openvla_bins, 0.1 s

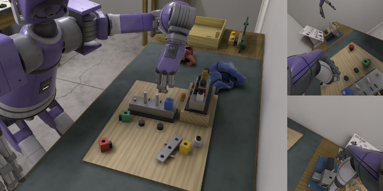R -254 116 447, 0 81 58, 84 32 -44, 96, tips 15 -12 123, 21 106 124, 4 106 125, -13 107 122. L 63 -23 817, 0 82 58, 36 -54 76, 0, tips 15 -41 125, 24 -52 126, 6 -51 126, -10 -40 66. Base. Camera 603, 0 -81 -58

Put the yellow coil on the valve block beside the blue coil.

128 128 128 128 128 128 255 128 128 128 128 128 128 128 128 128 128 128 128 130 128 124 128 129 129 6 128 132 128 128 124 128 128 123 128 128 128 128 128 128 128
